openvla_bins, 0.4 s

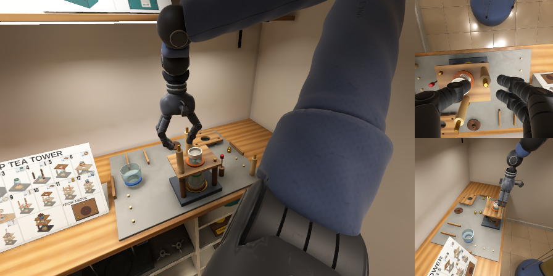R -98 9 661, -3 85 53, -94 15 -30, 47, tips 0 -36 177, 15 33 178, -15 35 179. Base. Head -62 32. Camera 1483, 0 -85 -53

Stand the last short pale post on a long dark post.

168 103 135 128 129 127 114 128 128 128 128 129 128 128 128 128 128 128 128 128 128
